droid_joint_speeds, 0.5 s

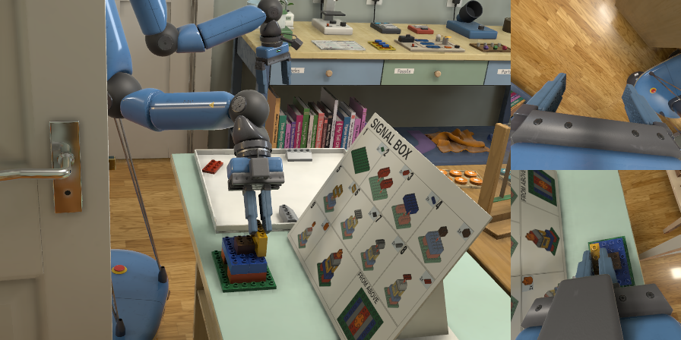R joints 29 13 91 -30 -75 47, 492 -573 94, 16 -65 -74, -97 -24 0, 14. L joints 17 13 99 2 -104 120, 520 343 80, 14 0 -99, -68 -73 -10, 94. Torso joints 657. Base. Camera 470 -1627 673, 0 91 -41, 100 3 7

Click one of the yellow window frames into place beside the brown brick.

[-0.01, -0.01, 0.09, -0.02, -0.05, -0.03, 1.00, 0.01, -0.01, 0.01, 0.01, 0.00, -0.01, 0.00, 0.002, 0.000, 0.000, 0.000]
